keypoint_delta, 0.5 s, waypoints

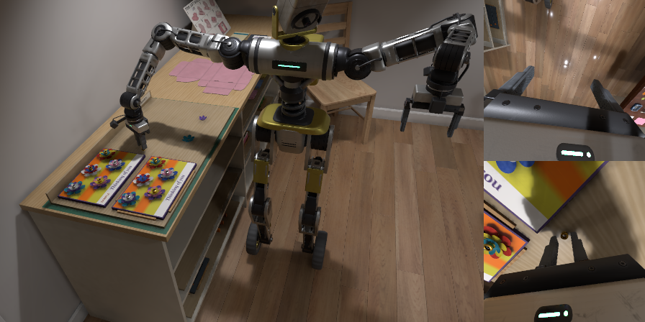R -459 907 1245, 0 100 0, -68 0 73, 26. L 482 600 847, 0 100 0, 96 0 -29, 110. Base. Camera 949, -3 63 77, 100 4 0

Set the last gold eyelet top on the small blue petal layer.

R500511500499500498499500498 L500500500
